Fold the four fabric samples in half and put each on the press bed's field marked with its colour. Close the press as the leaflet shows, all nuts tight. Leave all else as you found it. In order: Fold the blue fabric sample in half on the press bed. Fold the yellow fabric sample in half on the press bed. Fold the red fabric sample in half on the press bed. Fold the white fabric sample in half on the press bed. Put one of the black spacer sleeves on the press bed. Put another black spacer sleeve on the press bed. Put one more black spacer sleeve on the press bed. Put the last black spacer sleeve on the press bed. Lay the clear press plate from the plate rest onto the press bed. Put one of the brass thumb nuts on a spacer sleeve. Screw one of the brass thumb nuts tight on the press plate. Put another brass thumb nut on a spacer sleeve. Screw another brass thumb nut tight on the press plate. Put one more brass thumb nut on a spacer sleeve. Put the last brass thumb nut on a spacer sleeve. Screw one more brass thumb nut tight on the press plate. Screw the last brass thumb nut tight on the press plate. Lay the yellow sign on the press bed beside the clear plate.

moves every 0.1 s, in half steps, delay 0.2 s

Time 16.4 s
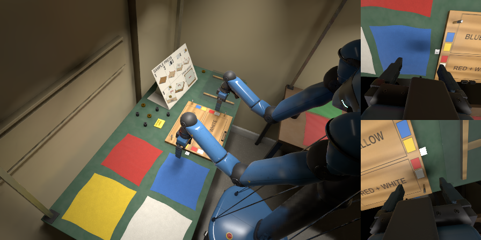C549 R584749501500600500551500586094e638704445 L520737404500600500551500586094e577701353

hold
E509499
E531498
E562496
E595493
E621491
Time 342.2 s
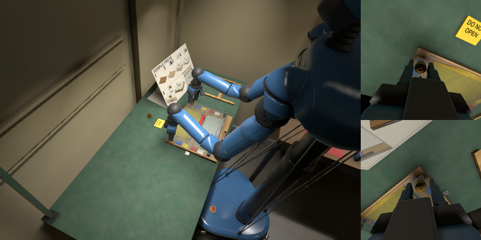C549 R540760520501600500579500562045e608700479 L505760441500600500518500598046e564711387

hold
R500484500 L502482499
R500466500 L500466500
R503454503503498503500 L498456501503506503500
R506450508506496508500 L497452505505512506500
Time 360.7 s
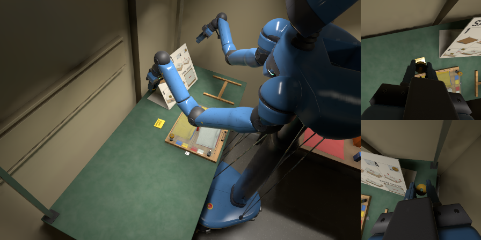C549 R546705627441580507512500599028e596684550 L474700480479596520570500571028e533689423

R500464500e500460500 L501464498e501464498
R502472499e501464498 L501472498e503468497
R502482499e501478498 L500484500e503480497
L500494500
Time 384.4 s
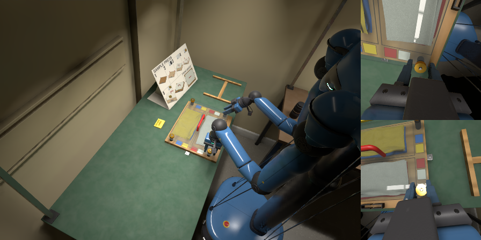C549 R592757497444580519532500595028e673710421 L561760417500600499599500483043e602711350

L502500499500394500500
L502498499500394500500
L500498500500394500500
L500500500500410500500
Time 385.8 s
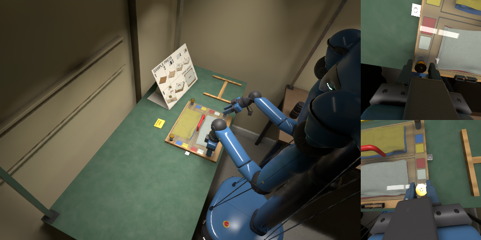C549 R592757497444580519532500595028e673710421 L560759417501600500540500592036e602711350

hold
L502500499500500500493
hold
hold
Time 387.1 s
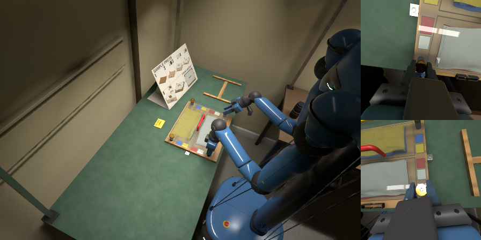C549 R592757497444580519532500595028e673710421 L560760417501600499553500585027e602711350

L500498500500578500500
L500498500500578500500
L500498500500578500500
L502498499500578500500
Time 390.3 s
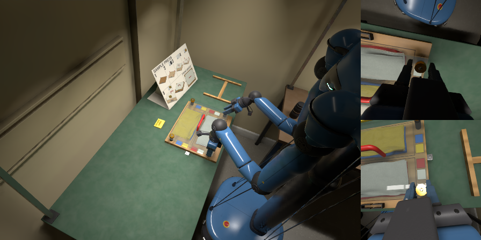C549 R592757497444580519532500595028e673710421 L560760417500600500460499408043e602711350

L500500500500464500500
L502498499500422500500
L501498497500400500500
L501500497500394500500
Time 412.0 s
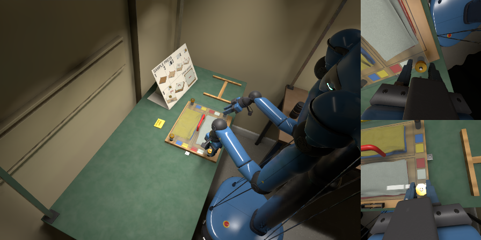C549 R592757497444580519532500595027e673710421 L560760417499600498576500435043e602711350

L500500500500394500500
L500500500500394500500
L502498499500394500500
L502498499500394500500
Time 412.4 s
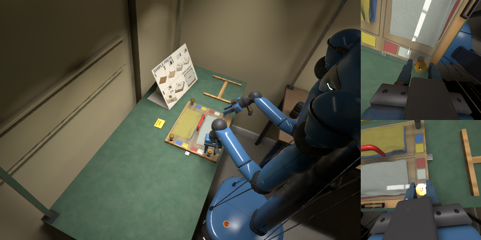C549 R592757497444580519532500595027e673710421 L560760417500600498600500501043e602711350

L500500500500394500500
L500500500500394500500
L502500499500408500500
L502500499500448500500
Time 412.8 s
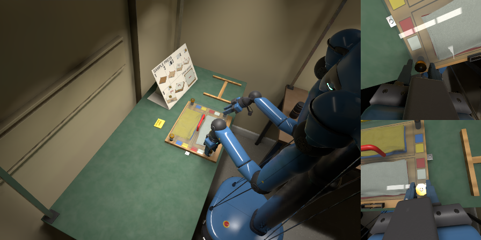C549 R592757497444580519532500595027e673710421 L560760417501600499568500573043e602711350

hold
hold
hold
hold
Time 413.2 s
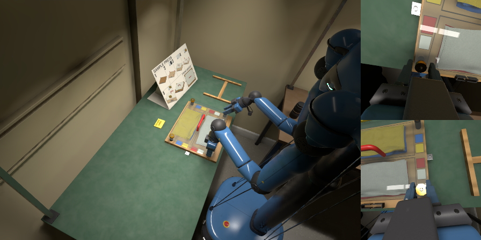C549 R592757497444580519532500595027e673710421 L561760417502600499540500592043e602711350

L500498500500500500493
hold
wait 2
L500500500500500500493
hold
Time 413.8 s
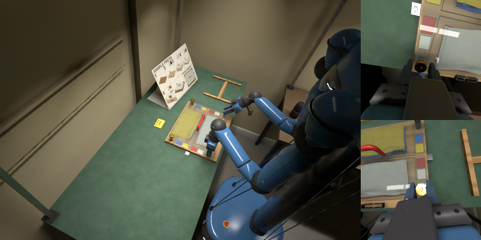C549 R592757497444580519532500595027e673710421 L561760417502600499540500592036e602711350

L500500500500500500493
hold
hold
hold
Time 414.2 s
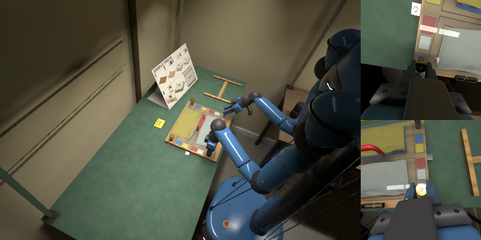C549 R592757497444580519532500595027e673710421 L560760417502600499540500592027e602711350

L502500499500500500493
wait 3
L500500500500510500500
L500500500500540500500
L500500500500568500500
L500500500500576500500
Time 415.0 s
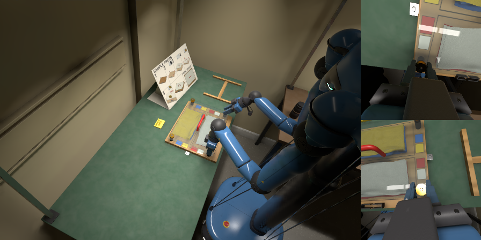C549 R592757497444580519532500595027e673710421 L560760417502600499552500585027e602711351

L502500499500578500500
L502500499500578500500
L500500500500578500500
L500500500500496500500
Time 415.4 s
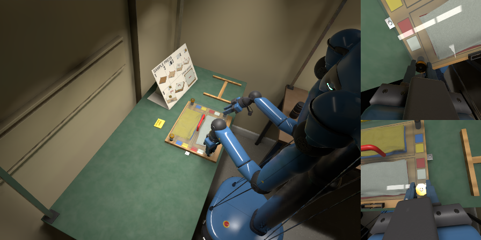C549 R592757497444580519532500595027e673710421 L560760417500600498594500535029e602711350

hold
hold
hold
hold
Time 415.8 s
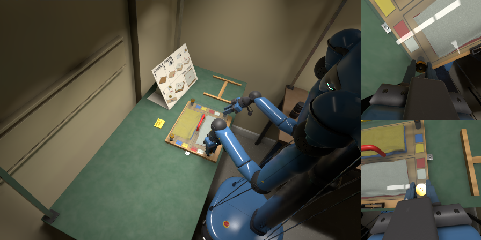C549 R592757497444580519532500595027e673710421 L560760417501600498590500544027e602711350

L500500500500500500516
hold
hold
hold
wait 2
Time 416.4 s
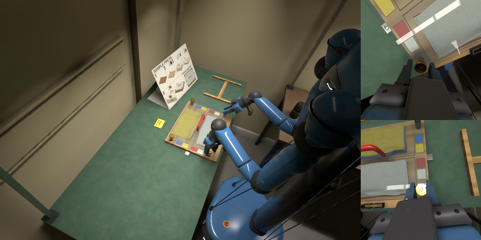C549 R592757497444580519532500595027e673710421 L560760417501600498590500544043e602711351

L502498499500486500500
L502498499500444500500
L502500499500408500500
L499500498500394500500
L499500498500390500500
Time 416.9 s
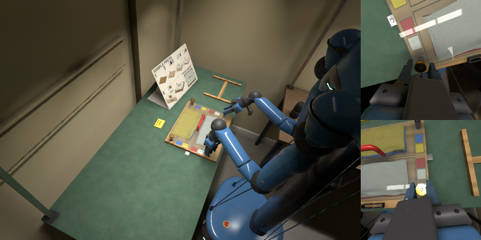C549 R592757497444580519532500595027e673710421 L561760417501600498567500575043e602711350

L502500499500406500500
L502498499500448500500
L500498500500484500500
hold
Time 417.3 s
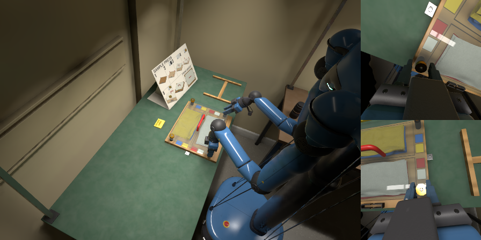C549 R592757497444580519532500595027e673710421 L561760417502600499508500600043e602711350

hold
hold
L500500500500500500493
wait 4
L502500499501500502493
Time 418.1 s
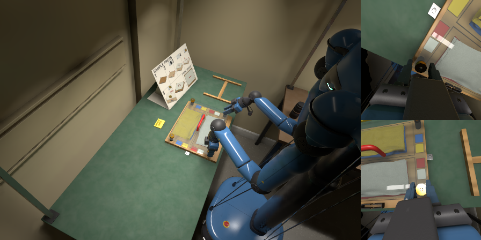C549 R592757497444580519532500595027e673710421 L560760417502600499507501600037e602711350

hold
L502500499500500500493
hold
L502498499499500498493
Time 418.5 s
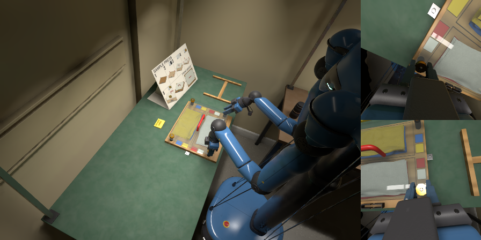C549 R592757497444580519532500595027e673710421 L561760417501600500507500600029e602711350

hold
hold
hold
hold
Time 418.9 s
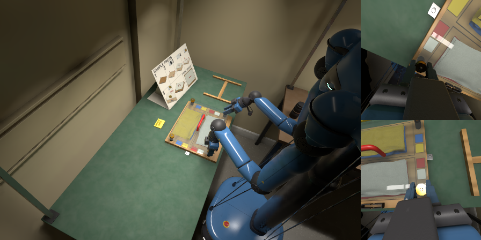C549 R592757497444580519532500595027e673710421 L561760417502600500507500600029e602711350

L500498500
hold
hold
L500498500501500502500
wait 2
L500500500500502500500
L500500500500510500500
L500500500500518500500
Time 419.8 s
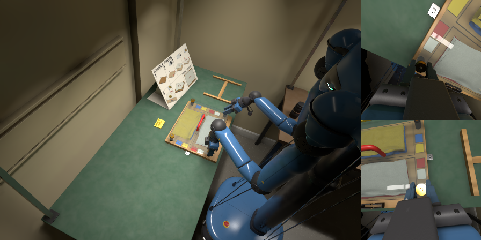C549 R592757497444580519532500595027e673710421 L561760417502600500508500600029e602711350

L502498499500522500500
L502498499500522500500
L500500500500522500500
L500500500500522500500
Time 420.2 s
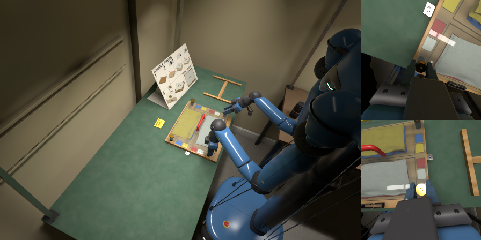C549 R592757497444581519532500595027e673710421 L561760417502600500521500598029e602711350

L500500500500520500500
L502498499500520500492
L502498499500522500500
L499500498500522500500
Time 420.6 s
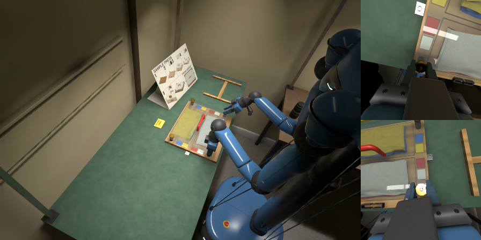C549 R592757497444580519532500595027e673710421 L560760417501600499536500593028e602711350

L499500498500518500500
L502500499500512500500
L502500499500510500500
L502500499500510500500
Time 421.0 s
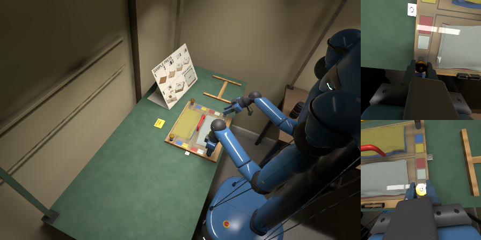C549 R592757497444580519532500595027e673710421 L560760417501600499549500587029e602711350

L500500500500498500500
hold
hold
hold
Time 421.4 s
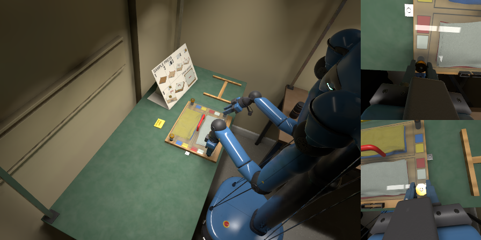C549 R592757497444580519532500595027e673710421 L561760417501600499550500587029e602711350

hold
L500500500500500500515
hold
hold
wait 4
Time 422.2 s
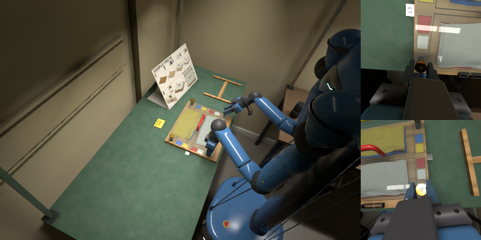C549 R592757497444580519532500595027e673710421 L560760417501600499550500587044e602711350

hold
L502498499500486500500
L502498499500446500500
L500500500500416500500
L499500498500440500500
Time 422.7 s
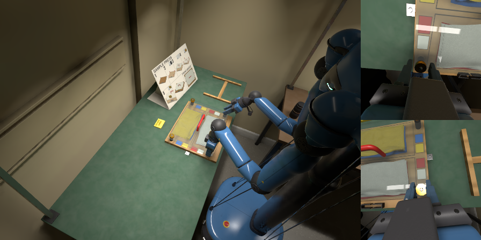C549 R592757497444580519532500595027e673710421 L561760417501600499541500591044e602711350

hold
hold
hold
hold
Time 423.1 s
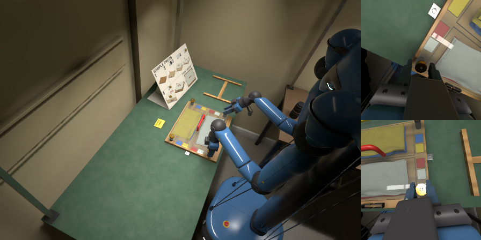C549 R592757497444580519532500595027e673710421 L560760417502600500507500600044e602711350

L500500500500500500460
L500500500500500500460
L500498500500500500460
L500498500500500500460
L502500499500500500471
hold
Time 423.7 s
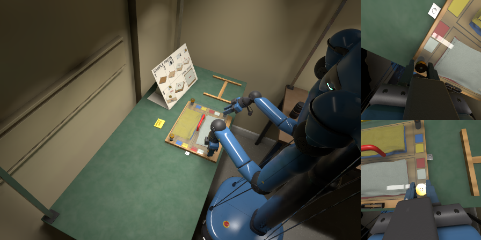C549 R592757497444580519532500595027e673710421 L560760417502600500507500600029e602711350

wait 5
L500500500
hold
hold
hold
L500498500500504500500
L500500500500512500500
L500500500500520500500
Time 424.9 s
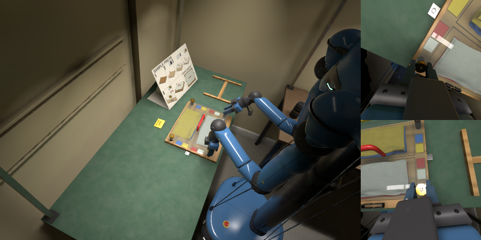C549 R592757497444580519532500595027e673710421 L560760417502600500508500600029e602711350

L500498500500522500500
L500498500500522500500
L502498499500522500500
L502500499501520502500
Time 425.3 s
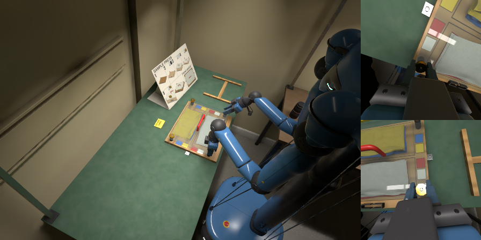C549 R592757497444580519532500595027e673710421 L560760417502600499524500597028e602711350

L500500500500520500500
L500500500500522500500
L500500500500524500500
L502500499500522500500
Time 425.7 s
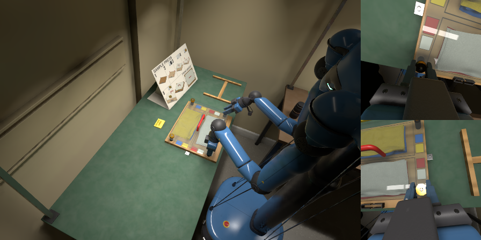C549 R592757497444580519532500595027e673710421 L560760417501600499538500592028e602711350

L502500499500518500500
L500500500500512500500
L500500500500508500500
L500500500500508500500
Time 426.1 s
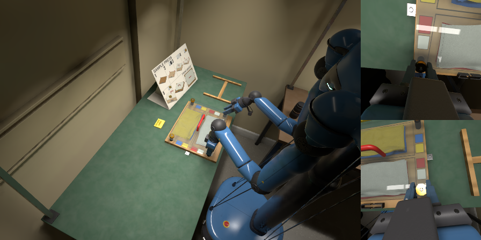C549 R592757497444580519532500595027e673710421 L560760417501600499549500587028e602711350

L500500500500498500500
hold
hold
hold
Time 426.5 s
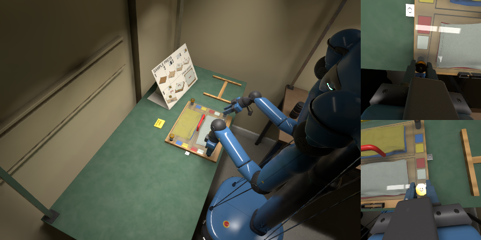C549 R592757497444580519532500595027e673710421 L560760417501600499549500587028e602711350

hold
L502500499500500500515
hold
hold
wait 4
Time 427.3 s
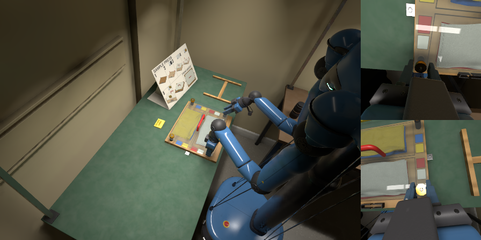C549 R592757497444580519532500595027e673710421 L561760417501600499549500587043e602711350

hold
R500498500500500500515
hold
hold
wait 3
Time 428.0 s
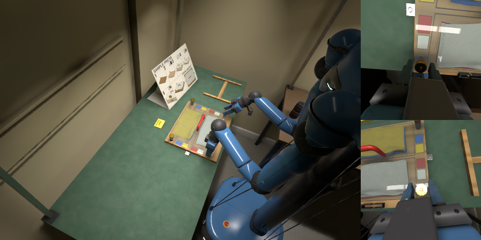C549 R592757497444580519532500595042e673710422 L561760417501600499549500587043e602711350

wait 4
R502500499501500497500 L500498500
R502500499498500492500 L500494500
R500502500495500484500 L500492500
R500502500494500478500 L500490500
R502502499492500475500 L500488500
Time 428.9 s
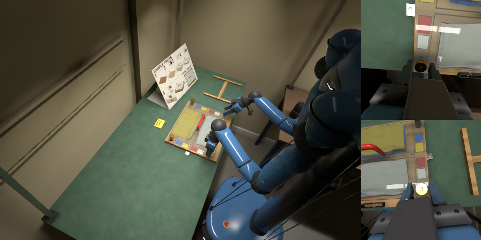C549 R593757496449584517532500595042e672710424 L561759417501600499549500587043e602711350

R503502501491500473500 L500488500
R504504500489500471500 L500486500
R503504498489500471500 L500484500
R503502498491500470500 L500484500
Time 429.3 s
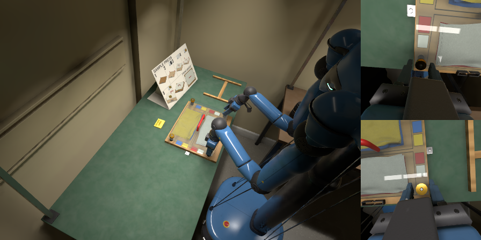C549 R593758496467594511532500595042e666711432 L561756417501600499549500587043e602711351

R504502500491500470500 L500484500
R504502500491500473500 L500484500
R503500498491500477500 L500486500
R503500498493500481500 L500488500
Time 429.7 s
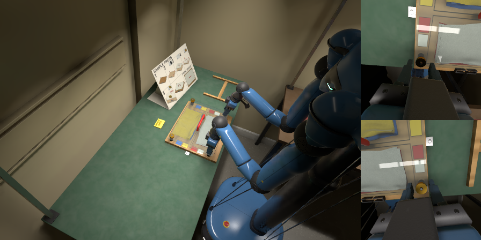C549 R594759496488599504532499595042e659712440 L561753417501600499549500587043e601711351

R502500499495500484500 L500492500
L500494500
R502500499498500497500
R502500499499500498500
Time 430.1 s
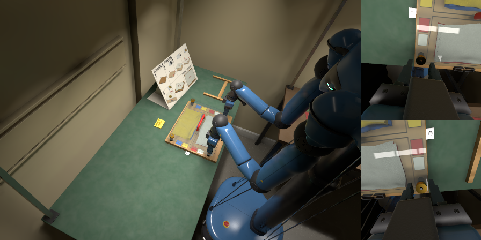C549 R594759496499600501532499595042e654711443 L561751417501600499549500587043e601711352

hold
hold
R500500500500500500493
hold
hold
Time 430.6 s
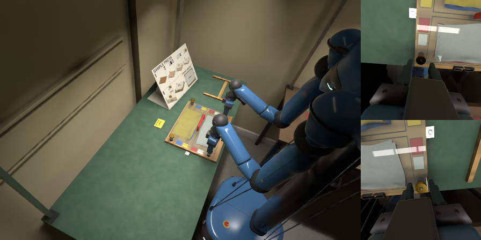C549 R594759496500600500532500595042e654711444 L561751417501600499549500587043e601711352

R500498500501500502493
hold
R500500500500500500493
R500500500
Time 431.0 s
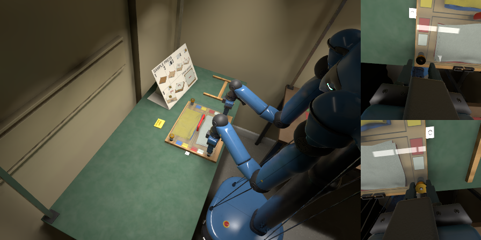C549 R594759496500600501532499595028e654711443 L561751417501600499549500587043e601711352

R500500500500500500493
hold
L500500500
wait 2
R500500500500508500500
R500500500500520500500
R500500500500528500500
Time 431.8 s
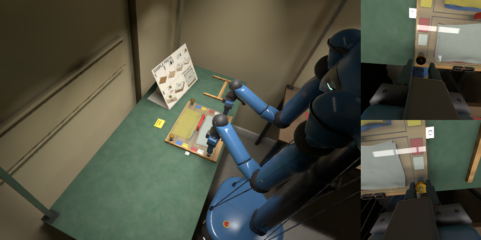C549 R594759496500600501536500593027e654711443 L561751417501600499549500587043e601711352

R500500500500530500500
R500500500500530500500
R500500500500530500500
R499500498500530500500
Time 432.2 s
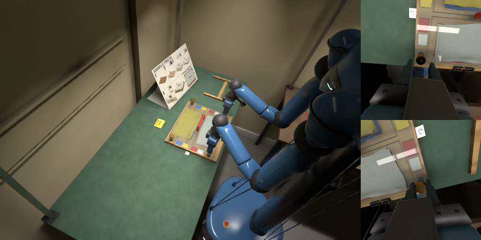C549 R594759496500600501557500582027e654711443 L561751417501600499549500587043e601711352

R499500498500530500500
R500500500500530500500
R500500500500530500500
R500500500500530500500
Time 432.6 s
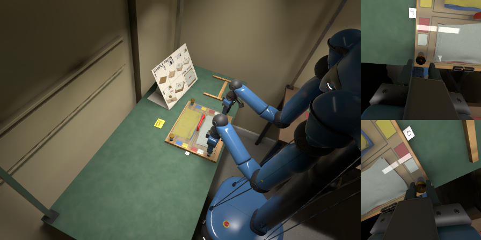C549 R595759496500600501572499569027e654711443 L561751417501600499549500587043e601711352

R500500500500530500500
R499500498500530500500
R502498499500530500500
R502498499498528501500
